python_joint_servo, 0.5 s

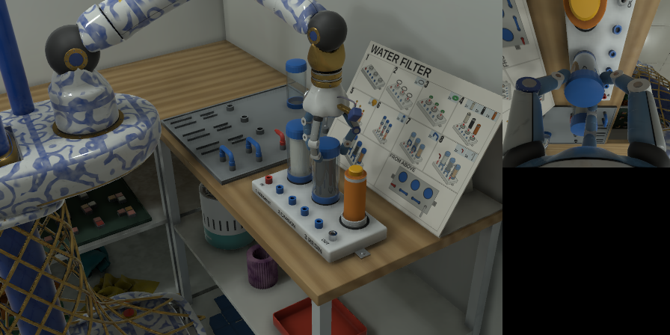R joints 6 63 -66 82 58 72 130, 461 -363 155, -1 0 -100, -90 44 0, 52, tips 0 -35 147, 26 17 146, -24 28 146. Torso joints 584. Base. Camera -135 -1278 782, 36 77 -52, 89 -45 -6
arm.servo_j([0.099, 1.097, -1.147, 1.432, 1.008, 1.264, 2.265])
arm.gripper.move(0.052)
arm.move_thumb(0.000, -0.035, 0.147)
arm.move_index(0.026, 0.017, 0.146)
arm.move_middle(-0.024, 0.028, 0.146)
torso.move(0.584)
base.move(0.000, 0.000, 0.000)

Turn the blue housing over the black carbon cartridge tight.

arm.servo_j([0.097, 1.097, -1.149, 1.431, 1.009, 1.267, 2.279])
arm.gripper.move(0.059)
arm.move_thumb(0.000, -0.039, 0.147)
arm.move_index(0.028, 0.018, 0.146)
arm.move_middle(-0.027, 0.030, 0.145)
